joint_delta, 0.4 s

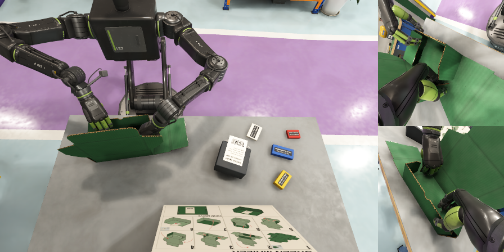R joints 121 39 -117 116 76 -45 53, 479 -76 869, 6 2 -100, 84 54 6, 29, tips 15 26 125, 21 69 126, 4 71 126, -13 69 121, -27 68 109. L joints 86 37 -81 83 101 -67 -63, 557 116 823, 33 9 -94, 16 98 14, 0, tips 16 -37 125, 21 -50 125, 4 -49 124, -13 -47 121, -27 -48 108. Torso joints 250. Base. Camera 922 244 1657, -46 3 -89, 5 100 2

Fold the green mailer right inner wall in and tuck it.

R495498500497505501497501t499499500i500500500m500498500r501501500l500503500 L499499499499500500499504t500505500i500494501m500495500r500495500l500495500 B500500500
